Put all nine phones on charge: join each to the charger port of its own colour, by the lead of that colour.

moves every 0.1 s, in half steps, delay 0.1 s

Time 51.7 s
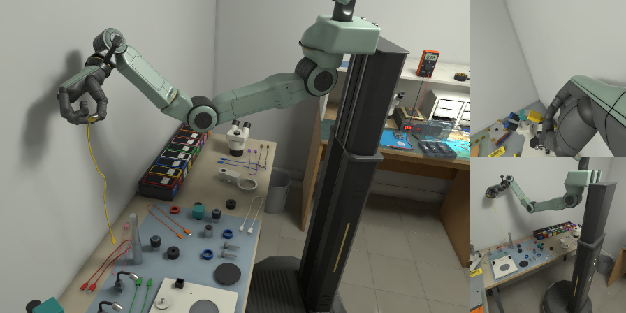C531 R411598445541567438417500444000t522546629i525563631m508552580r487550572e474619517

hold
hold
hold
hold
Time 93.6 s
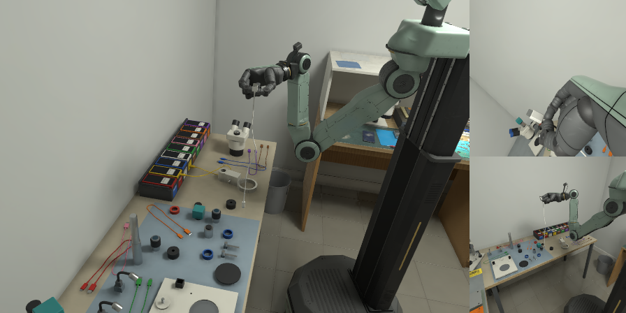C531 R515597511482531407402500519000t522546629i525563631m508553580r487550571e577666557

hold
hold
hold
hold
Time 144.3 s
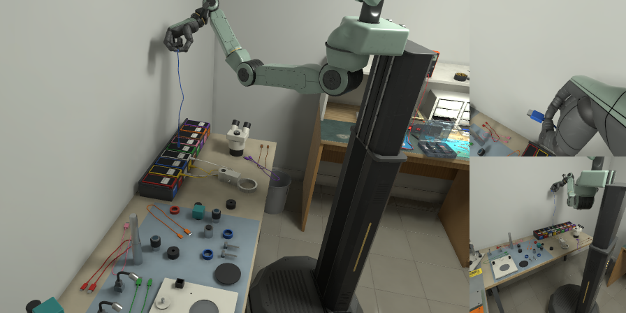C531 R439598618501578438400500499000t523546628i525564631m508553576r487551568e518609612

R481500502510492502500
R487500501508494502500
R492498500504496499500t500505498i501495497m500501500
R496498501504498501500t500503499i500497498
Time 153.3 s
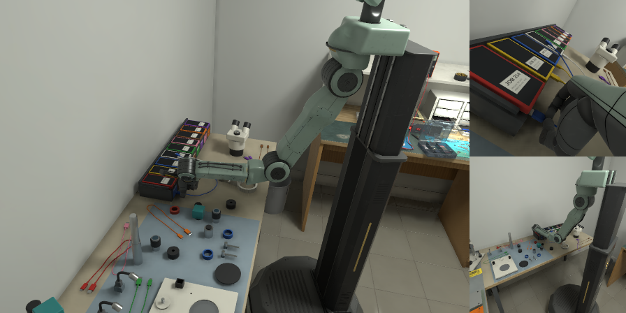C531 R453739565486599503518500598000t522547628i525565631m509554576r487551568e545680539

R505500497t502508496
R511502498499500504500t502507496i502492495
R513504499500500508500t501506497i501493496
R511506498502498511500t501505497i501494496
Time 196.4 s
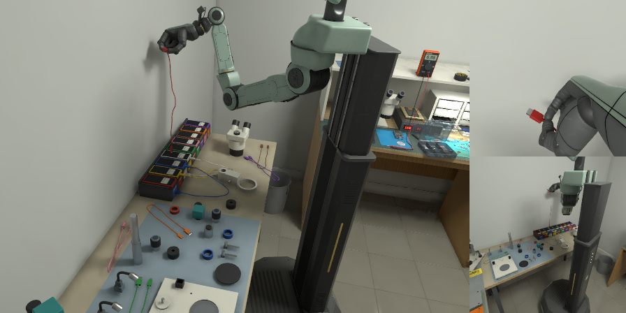C531 R431597615467564431410500543000t522545629i525562631m509554576r487551568e505639609

R514500573
R511498562504502499500
R509500551
R507500543
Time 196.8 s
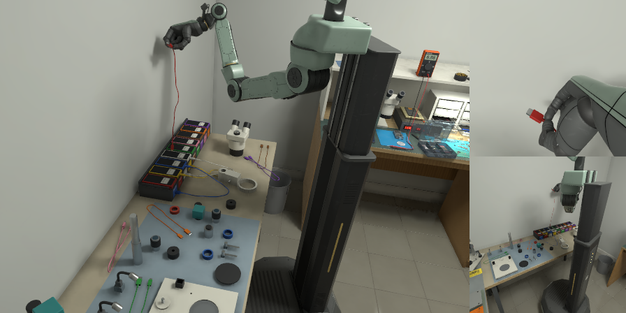C531 R434598632467566433410500544000t522545629i525562631m509554576r487551568e510631617

R505500532502500498500t501506497i501494496r500501499
R505498524
R503498513t501505498i501495497
R501500506t501504498i501496497m500500502r500499501
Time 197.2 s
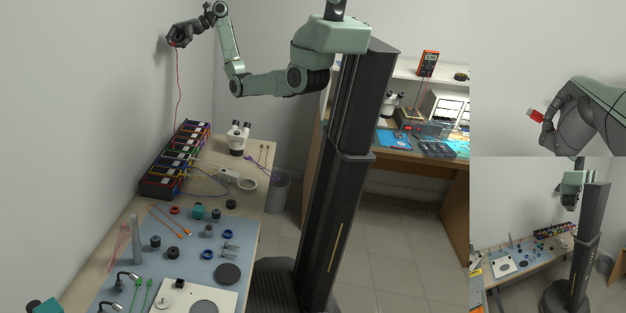C531 R435598638468567433410500544000t522545629i525562631m509554576r487552567e511628620

Rm500500503r500499503
Rm500499503r500499503
Rm500499503r500499503
hold
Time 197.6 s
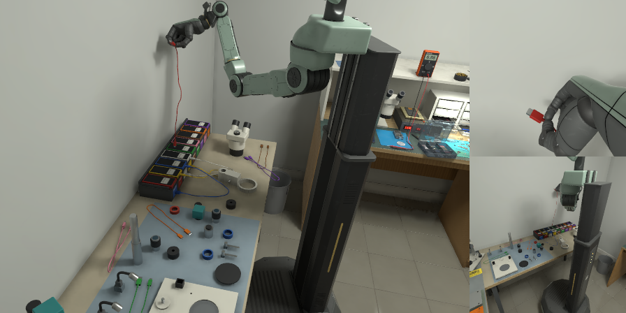C531 R435598638468567433410500544000t522545629i525562631m509553579r487551570e512628620

hold
hold
hold
hold
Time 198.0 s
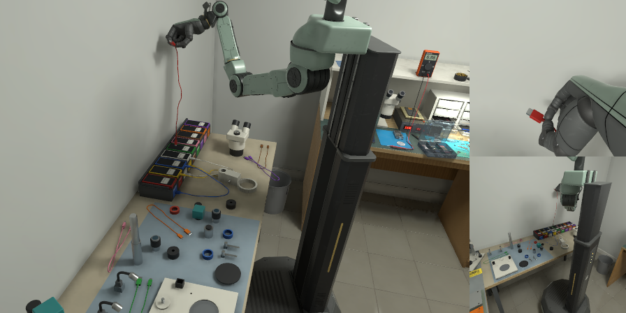C531 R435598638468567433410500544000t522545629i525562631m509553580r487550571e511628620

hold
hold
R500520498
R501542494
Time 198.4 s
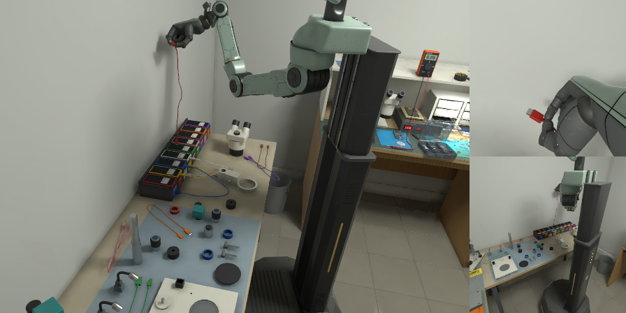C531 R435599638468567433410500544000t522545629i525562631m509553580r487550571e512630619

R504562474
R507572450
R511578433
R514576427
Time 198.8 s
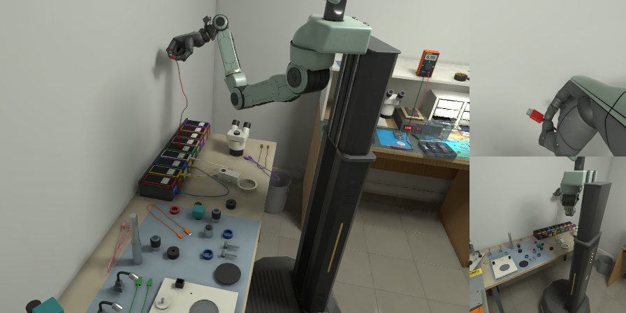C531 R437615629467567434410500544000t522545629i525562631m509553580r487550571e514645611

R522576429502502498500
R531578435503504497500t501505498i501495497m500501499r500500499
R545578445505508495500i501494497m500501498r500501498
R558574452510510494500t501506497i501494496m500501497r500501497
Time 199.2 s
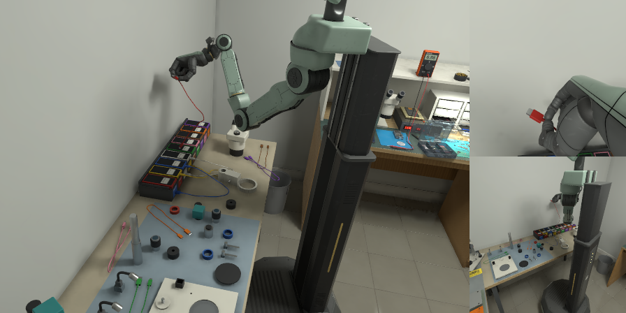C531 R443632615466570437412500548000t522545629i525562631m509553579r487550570e521664597

R565572457512514491500t501507497i501493496
R566574462513516489500m500500498
R564576461513518489500r500501499
R558580460513520489500
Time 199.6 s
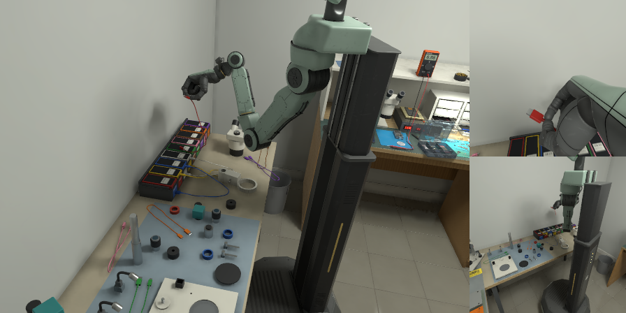C531 R458649606463578449420501559000t522545629i525562631m509554577r487551568e533678581

R544580459513526487500
R528578459511530486500
R517574461509532486500
R510570463509532486500
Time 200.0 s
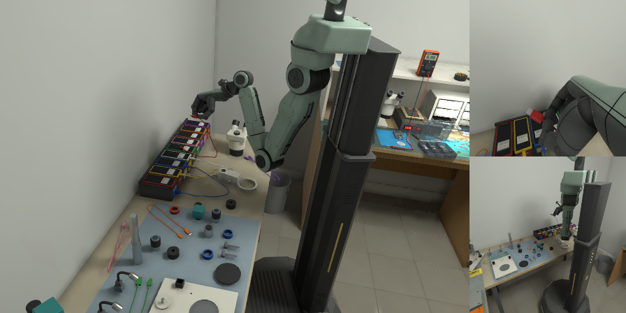C531 R465666598461585465435502576000t522545629i525562631m509554576r487552568e545688559

R508568465509534486500
R506568464507534485500
R506566464507532487500
R504566464509532488500
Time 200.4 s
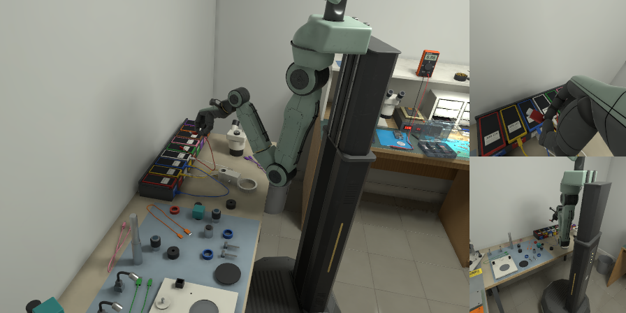C531 R467682590463591480457503590000t522545629i525562631m509554576r487552568e556691543

R502564464507532487500
R498560463505532487500
R495560460505532487500
R492562455503532488500
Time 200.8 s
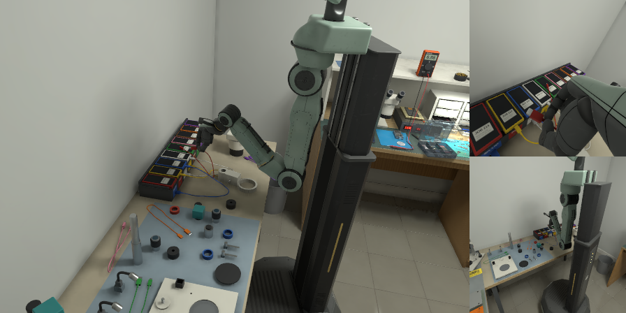C531 R467696582469595493480501598000t522545629i525562631m509554576r487552568e563691539

R489562450503532488500
R485562447501532486500
R481564447499534485500
R483568447499534487500
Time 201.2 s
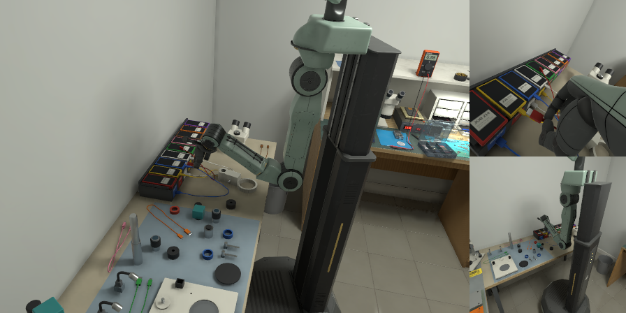C531 R464710571477597501506500600000t522545629i525562631m509554576r487552568e558691540

R487572460498526489500
R493576478499516494500
R498578491
R502578502498502500500
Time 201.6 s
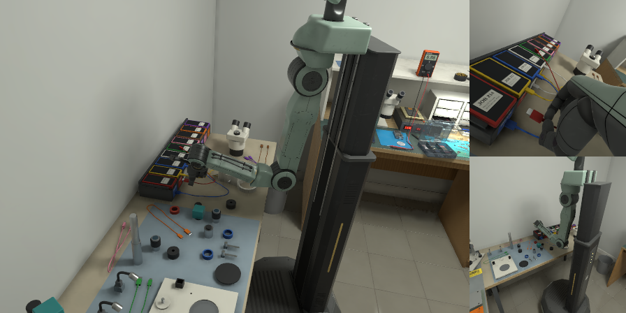C531 R462727565483598505520499598000t522545629i525562631m509554576r487552568e554690539

R504564517498500500500
R507544534
R510526545
R511512550
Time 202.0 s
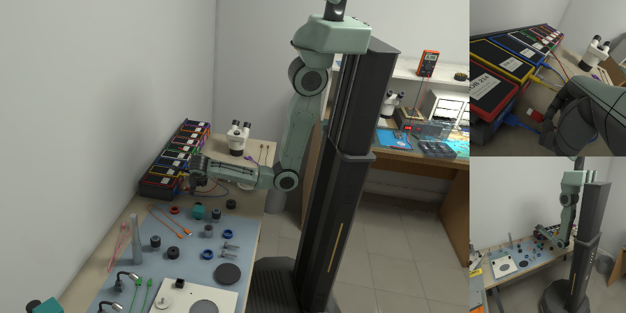C531 R464738572483599504520500598000t522545629i525562631m509554576r487552568e557691540

R505506548
R496506544
R486506534
R479502522t501505497i501495496m500500499
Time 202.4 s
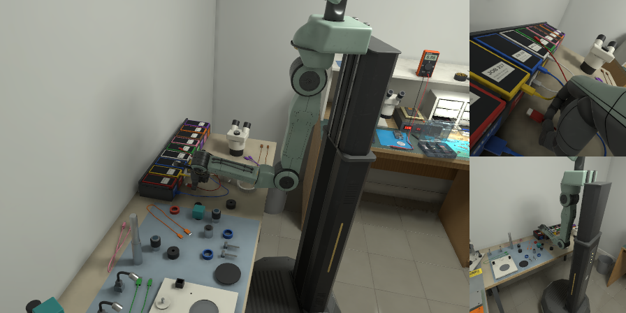C531 R463739581483599503520500598000t522545629i525562631m509554576r487552568e556691540

R483502511t501504498i501495497
R491500502i501496497m500500502r500499502
Rm500500503
Rm500499504r500498503
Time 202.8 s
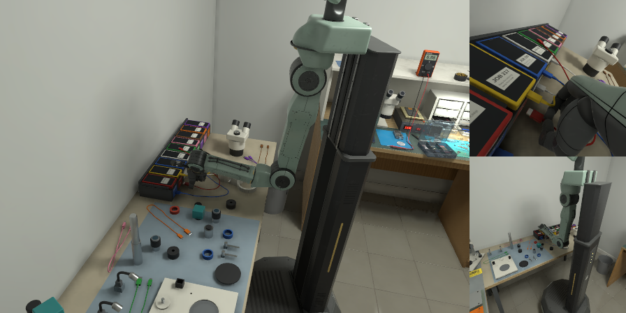C531 R461740583483598504520500598000t522545629i525562631m509554578r487551569e554690541

hold
R498500502
R494498501498498498500
R492498500497496495500
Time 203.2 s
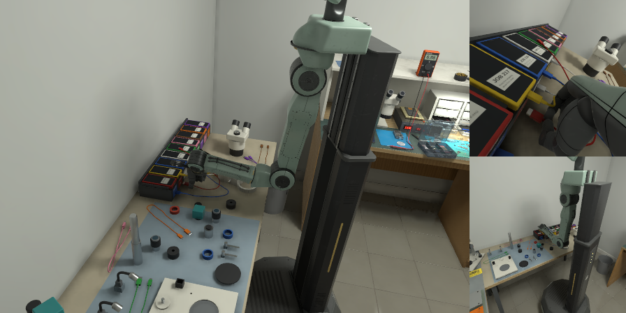C531 R460739583484599503519500598000t522545629i525562631m509553580r487550571e553690541

R492498500497496495500
R496498501
hold
hold
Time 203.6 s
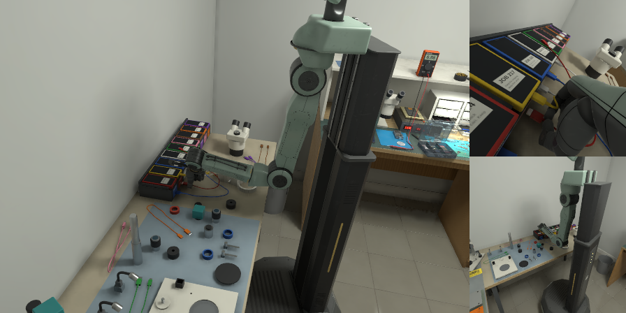C531 R459739583486599502518501598000t522545629i525562631m509553580r487550571e551690541

R496500501
R491500502
R489500502
R491500502
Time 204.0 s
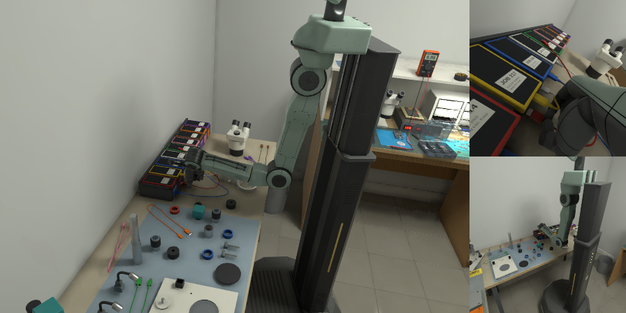C531 R458739583486599502518501598000t522545629i525562631m509553580r487550571e550690541

hold
Ri501495497
Rt501505498m500501499
Rt501505497i501494496m500501498r500501498
Rt501506497m500501497
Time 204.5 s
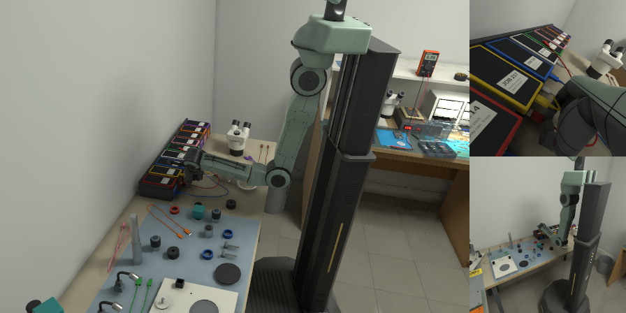C531 R458739583486599502518501598000t522545629i525562631m509553579r487550571e549690541

Rt501507497i501493496r500501498
Rr500501498
Rm500500499
R496500501t502508496i502492495
R491500502t502511494i502489493
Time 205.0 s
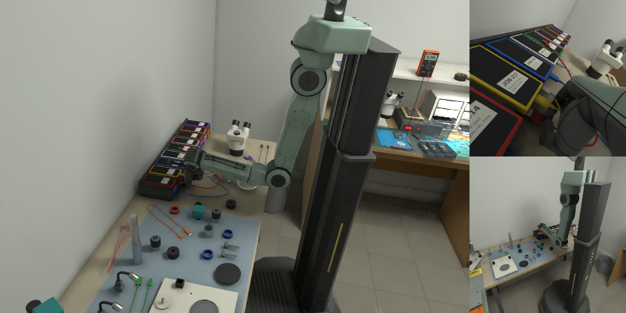C531 R458739583486599502518501598000t521545629i525562631m509554577r487552568e549690541

R487500501t502512494
Ri501488492
R488498499500498500500
hold
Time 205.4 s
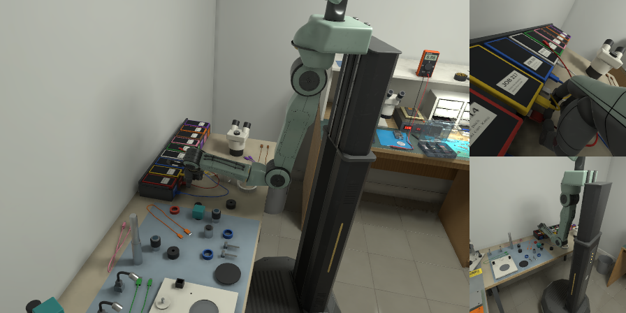C531 R457739584486599502518501598000t521546629i527563632m509554576r487552568e548690541

hold
R486498499
R480496499
R476496499
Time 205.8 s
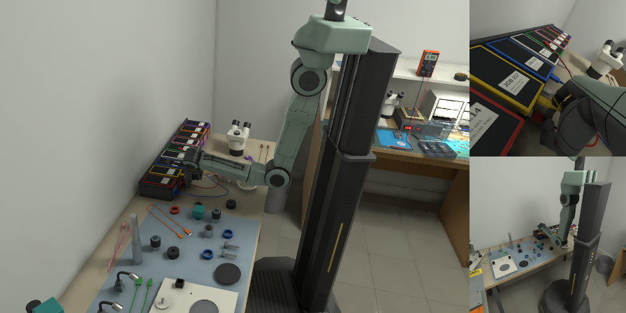C531 R457739584487599502518501598000t520546629i526563632m509554576r487552568e548690541

R473496500500500500500
R473496500
hold
hold
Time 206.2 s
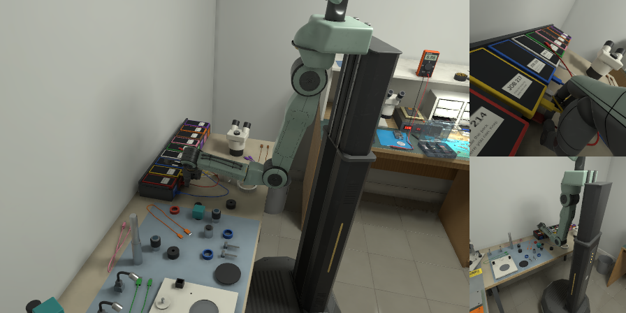C531 R455739584487599502519500598000t520546629i526563632m509554576r487552568e546690542

R486498497
R493500496t503507496i501493494m499499503r500499502
R497502497t502499498i499503497m499498508r500499506
R499502496t501493500i498510499m499500509r500497511
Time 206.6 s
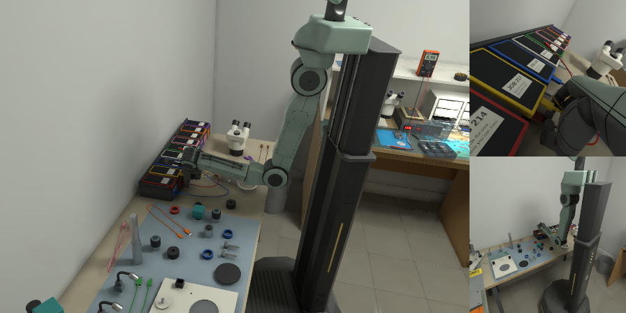C531 R456739584487599502519501598000t521546629i526563631m508553578r487551569e547690541

Rt501492501i498511500m500500507
R502498498i498510501m500500503r500499506
R509486498i499506500m500500503r500500502
R519478496m500500503
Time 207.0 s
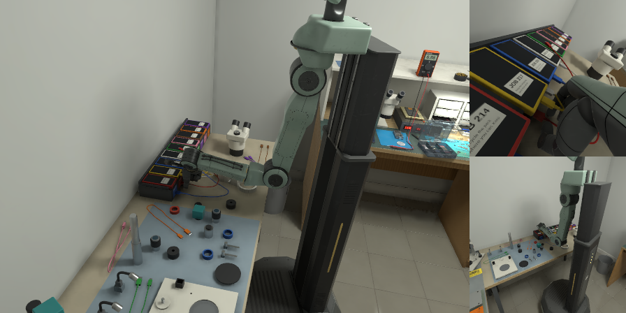C531 R456739583487599502518500598006t522539629i524575630m508552586r487549579e548690541

R534482485
R545490471i500498500
R528492451i500497500
R505490433500500498500
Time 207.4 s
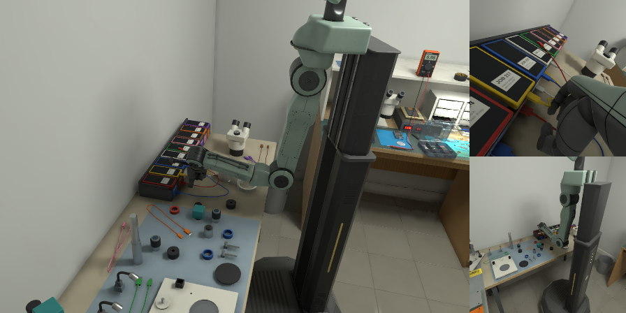C531 R463735578486599502518500598007t522538629i523576630m508552589r487549579e555691540

R491474432
R487456448i500499500
R489442487500506502500
R487438528501516504500
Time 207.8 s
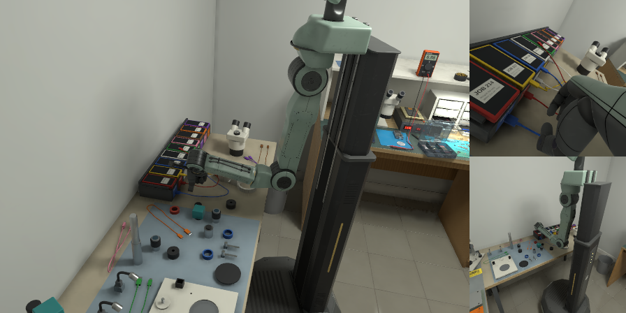C531 R462728566487599503519499598006t522538629i524574630m508552589r487549579e551690539

R483456568503526507500
R477476591505532507500
R477486601506536508500
R476488603508536510500
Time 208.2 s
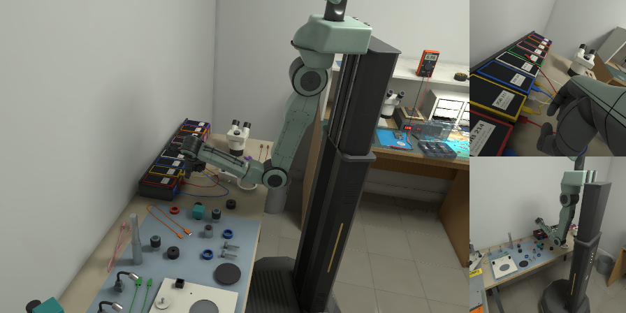C531 R459720579483598507535499594006t522538629i524574630m508552589r487549579e544689541

R477488601508536510500
R477486601508536510500
R476486603508536510500
R476490603508534510500
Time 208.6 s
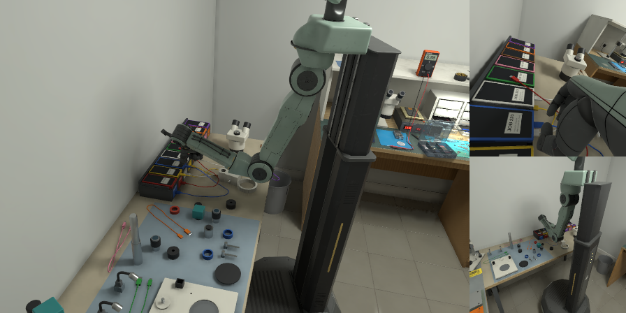C531 R453716605479596518562499578006t522538629i524574631m508552589r487549579e527685549

R477496599506528508500
R480502590505518505500
R484506568503510503500
R490508545
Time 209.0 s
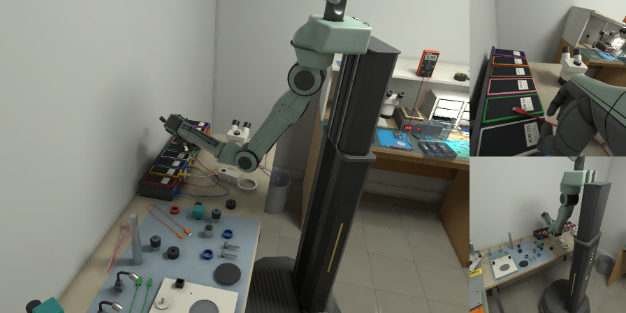C531 R448716626479594525575499566006t522538629i524574631m508552589r487549579e517679558

R495506521
hold
R500500500
hold
